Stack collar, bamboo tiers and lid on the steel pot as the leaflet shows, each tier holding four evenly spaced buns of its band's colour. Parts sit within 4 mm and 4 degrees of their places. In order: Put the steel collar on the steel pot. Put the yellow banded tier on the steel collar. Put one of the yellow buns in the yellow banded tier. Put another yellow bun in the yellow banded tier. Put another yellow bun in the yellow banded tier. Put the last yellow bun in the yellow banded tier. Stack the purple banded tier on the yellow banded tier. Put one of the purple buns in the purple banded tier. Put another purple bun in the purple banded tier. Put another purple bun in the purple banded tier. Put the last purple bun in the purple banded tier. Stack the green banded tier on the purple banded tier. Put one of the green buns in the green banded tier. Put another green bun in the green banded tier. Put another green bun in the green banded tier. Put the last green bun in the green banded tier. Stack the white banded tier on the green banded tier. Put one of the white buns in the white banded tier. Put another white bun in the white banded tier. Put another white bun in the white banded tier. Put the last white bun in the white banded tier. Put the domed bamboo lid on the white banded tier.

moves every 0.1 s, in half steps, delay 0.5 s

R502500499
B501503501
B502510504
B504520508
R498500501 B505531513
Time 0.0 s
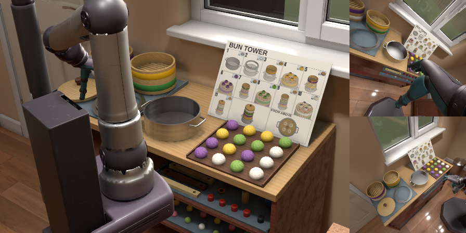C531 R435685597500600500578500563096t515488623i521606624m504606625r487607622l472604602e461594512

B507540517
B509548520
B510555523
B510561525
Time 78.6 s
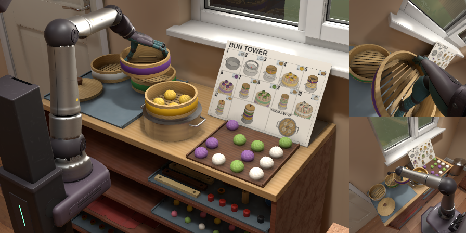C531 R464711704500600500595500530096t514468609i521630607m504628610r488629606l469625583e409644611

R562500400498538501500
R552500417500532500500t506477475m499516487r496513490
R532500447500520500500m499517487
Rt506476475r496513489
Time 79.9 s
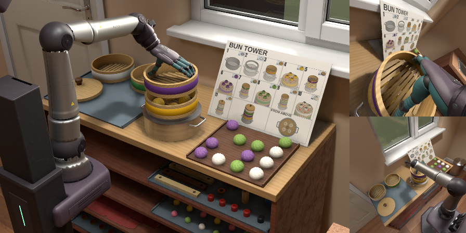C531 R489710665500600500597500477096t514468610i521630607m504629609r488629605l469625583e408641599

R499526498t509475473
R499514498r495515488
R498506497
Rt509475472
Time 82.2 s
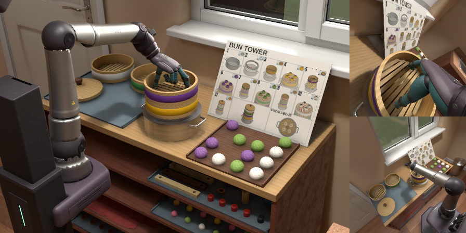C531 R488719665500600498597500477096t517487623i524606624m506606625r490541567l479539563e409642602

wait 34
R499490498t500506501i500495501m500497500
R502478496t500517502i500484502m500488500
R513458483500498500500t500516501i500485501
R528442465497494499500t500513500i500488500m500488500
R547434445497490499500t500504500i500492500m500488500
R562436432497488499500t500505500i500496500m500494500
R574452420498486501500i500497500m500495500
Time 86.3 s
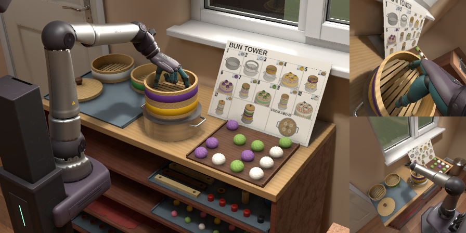C531 R488719665500600498597500477096t515489623i524605624m506606625r490541566l479539560e409642602

R584470413498486501500t500506500i500500499m500500499
R589492410498486501500t500511500i500496500m500496500r500500498l500500498
R592512408497484499500t500503500i500498500m500498500r500499500l500500499
R593534409497484499500t500497500i500500501l501500500
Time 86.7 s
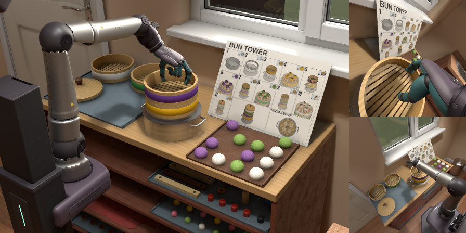C531 R493709660500600497598499480066t515506624i524586626m506588625r490541566l479539560e409641599

R591552410497484499500i500502500r500500501l500500501
R590566416499486498500i500501500
R588576417499486498500
R586582421499486498500
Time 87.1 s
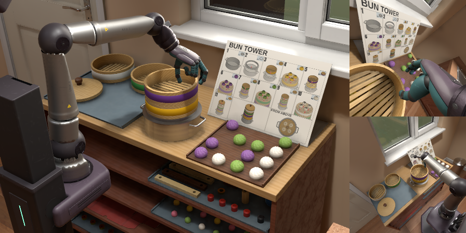C531 R505704647499600496599500487058t515512624i524584625m506586625r490541566l479539559e409641596

R582586423497484499500
R581588424497486499500
R579588425496486498500
R576586428498486497500
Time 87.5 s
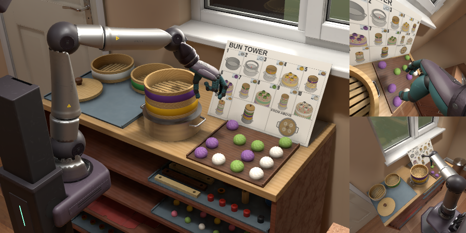C531 R523714631500600494600500498059t515510624i524584626m506584625r490540566l479539560e414642600

R569582432499486498500
R561570442499488498500
R550558450497492499500
R530536469499494498500
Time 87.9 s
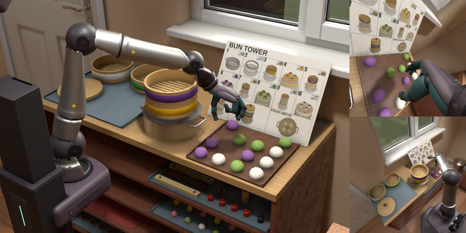C531 R538728618500600493600501506060t515510624i524584626m506584625r490540566l478539560e426645604

hold
hold
hold
hold
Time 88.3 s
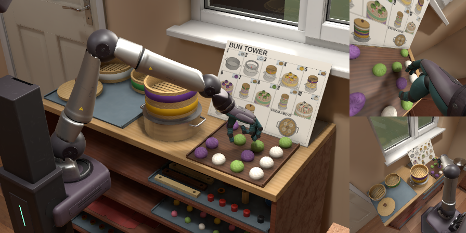C531 R550742607501600492599500514060t515510624i524584626m506584625r490540566l478539560e442650602

hold
R499498498
R499514498t500505500i500496500m500495500
R498542497
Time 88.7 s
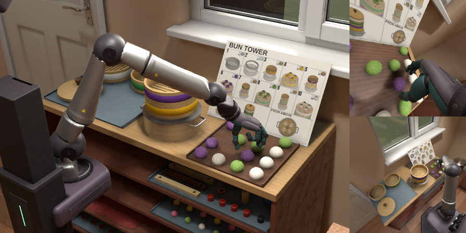C531 R552745604502600491599500516060t515510624i524584626m506584625r490540566l478539560e447652599

R498560497t500505500i500495500m500495500
R498556497498502501500t500504500i500495500m500495500
R498536497t500504500i500495500m500495500
Rt500504500i500495500m500495500
Rt500504500i500494500m500495500
Rt500504500i500494500m500495500
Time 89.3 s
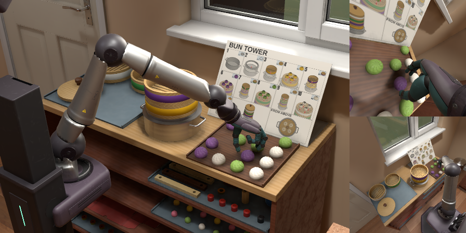C531 R552749604502600491599500516052t515513624i524581626m506580625r490540566l478539560e448653600

Rt500502500i500499500m500499500
Rt500506499i499498499m500499499r500500498l501500498
Rr500500497
Rt501508499i500496499m500497499l501500497
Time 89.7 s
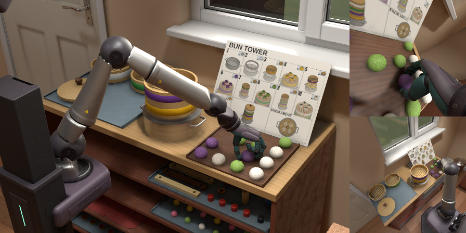C531 R552756604501600491599500515042t515518625i524575626m506574625r490540566l478539560e451655600

R499490498t501506499r500500497
R499476498r500500497l500500498
R490456506502494499500l500500498
R475442517502486499500
R458430531500476500500r500501498l500501498
R443422542500466500500
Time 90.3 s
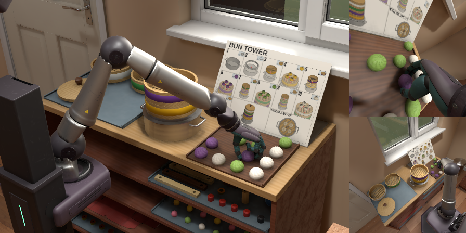C531 R552756604501600491599500515039t515519624i524573625m506573625r490540563l479539557e451655600

R432418551500460500500
R425414555500456500500
R422414557500454500500
R419412560500452500500
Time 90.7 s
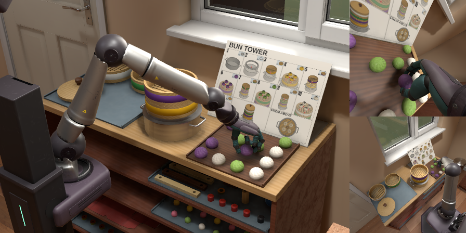C531 R550749605502600491598500520038t515520624i524573625m506572625r490540561l479539555e448653599

R419414560500450500500
R419414560501450502500
R419416560501450502500
R419416560501450502500
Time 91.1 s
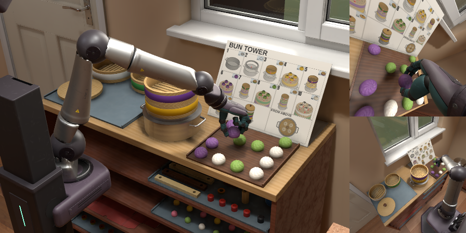C531 R539735614504600491591500542037t515520624i524572625m506572625r490541559l479540554e436647594

R418422561501450502500
R416430562501450502500
R412444567501450502500
R407458572500450500500
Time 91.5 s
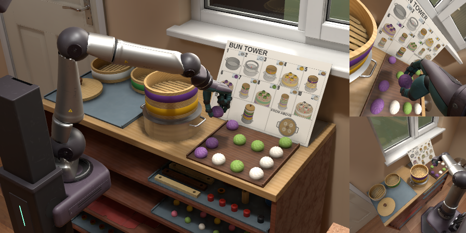C531 R528722623506600492578500563037t515520624i524572625m506572625r490541559l479540554e423643590

R402476575500452500500
R397492578500452500500
R394504577501452502500
R392510574501454502500
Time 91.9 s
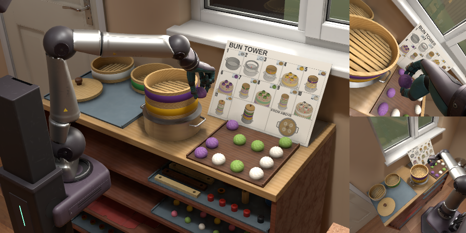C531 R512708635508600495553500585037t515520624i524572625m506572625r490541559l479540554e414641590

R399510565501458502500
R412510555501464502500
R435508540501474502500
R464504521500484500500
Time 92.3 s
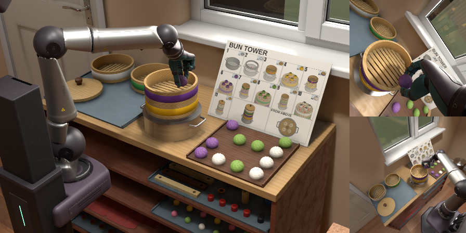C531 R496704648510599497526500596037t515520624i524572625m506572625r490541559l479540554e407641589

hold
hold
R500500500501500502500
hold
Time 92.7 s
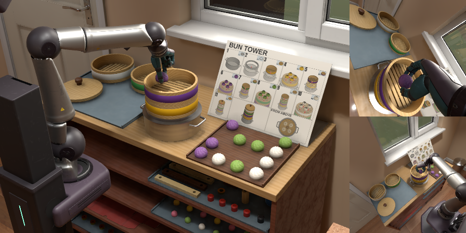C531 R479706659509600499503500600037t515520624i524572625m506572625r490541559l479540554e402641589

R502504499
R500524500
R500550500
R498564501
R499566498
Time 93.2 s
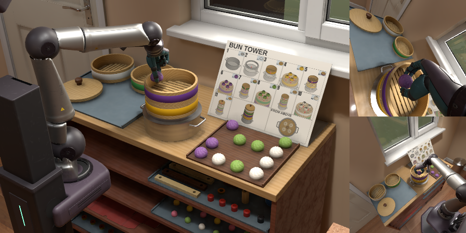C531 R476706661509600500498500600037t515520624i524572625m506572625r490541559l479540554e401641588

R499552498
R499536498
hold
R499506498499500498500
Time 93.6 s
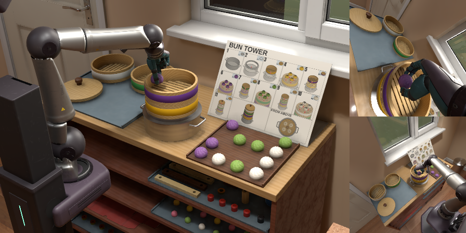C531 R476708662509600500498500600037t515520624i524572625m506572625r490541559l479540554e402641589

hold
R501500497
hold
hold
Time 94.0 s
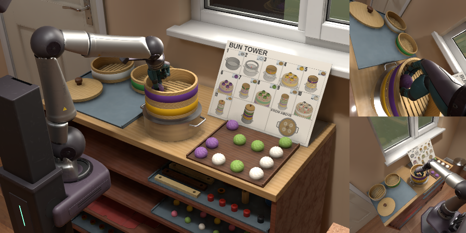C531 R476719662509600500498500600037t515520624i524572625m506572625r490541559l479540554e405641589

hold
hold
R502502499
hold
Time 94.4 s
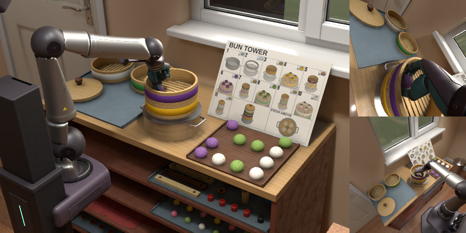C531 R476720662510600500498501600036t516520624i524572625m506572625r490541559l479540554e405641589

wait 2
R499500498t500502500i499498500m500499500
R499498498t500499500i500499500m500499500
R499496498t500498500i500502500m500502500
R500490500t500496500i500505500m500505500
R500476500t500489500i500512500m500513500r500500502l500500502
R502460496t500491500m500511500r500499503
R518440478r500498503
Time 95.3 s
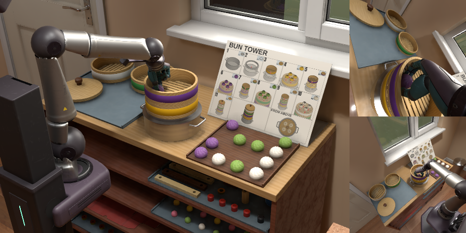C531 R476720662510600500498501600037t516520624i524572625m506572625r490541559l479540554e405641589

R537428456r500499503l500500502
R557432426500498500500
R570444404r500500502l500500502
R576464387r500500502l500500502
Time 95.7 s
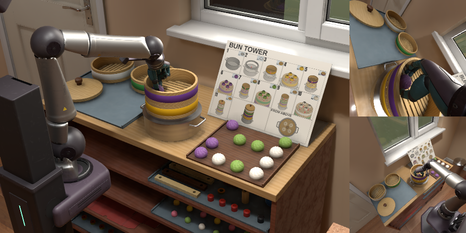C531 R476718662510600500498501600052t515513624i524580625m506580625r490541560l479540555e405641589

R576480380
R572504377501500502500r500501502l501499502
R570528381
R565562396
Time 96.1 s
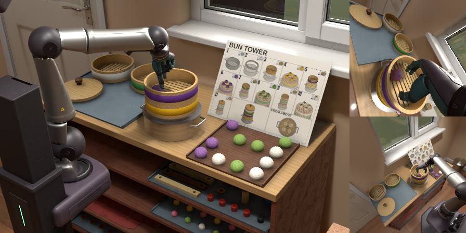C531 R481708656510600500498500600060t515509624i524584625m506584625r490540563l478540557e403641589

R557588411e566508487
R550612430
R545622442499502498500
R542628453
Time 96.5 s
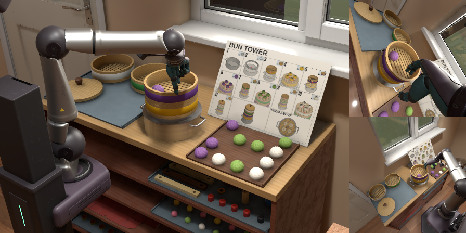C531 R495705634509600500497500600060t515509624i524584625m506584625r491540566l479539559e408641589

R538626457
R532614463
R526594469
R517560481
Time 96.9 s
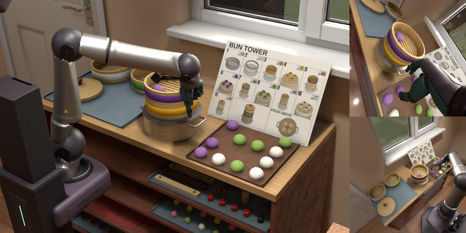C531 R505720619509600501497500600060t515509624i524584625m506584625r491540566l479539560e420642588

hold
R501508497
R497500499500500500500
hold
